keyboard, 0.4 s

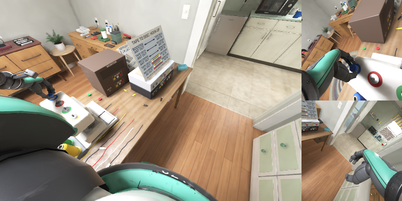R 475 99 62, 5 99 13, 33 -14 93, 44, tips 16 17 125, 24 76 125, 6 76 125, -10 40 66, -21 39 59. L -540 380 363, 0 100 -1, 27 -1 -96, 25, tips 14 -26 124, 23 -65 125, 6 -66 125, -10 -40 66, -21 -39 59. Base. Head 20 48. Camera 643, -1 77 64, 100 2 0

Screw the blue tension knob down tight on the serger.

L> w1 q1 x4 thumb 0 2 0 index 0 2 0 middle 0 1 0
